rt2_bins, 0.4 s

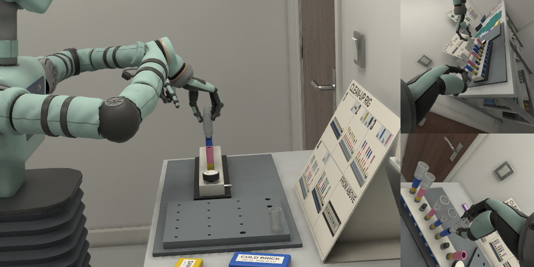R 538 -28 184, 7 2 -100, 95 31 7, 18, tips 14 23 105, 20 54 105, 6 53 105. L 429 288 145, 17 -20 -97, -62 74 -26, 0, tips 28 -65 80, 24 -92 102, 5 -34 53. Base. Camera 549 -1659 576, -2 97 -26, 100 0 -7

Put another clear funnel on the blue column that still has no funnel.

0 128 128 118 128 128 128 246 128 128 128 128 128 128 128 128 128 128 128 128 128 128 128 255 128 128 128 128 128 128 128 128 128 128 128 128
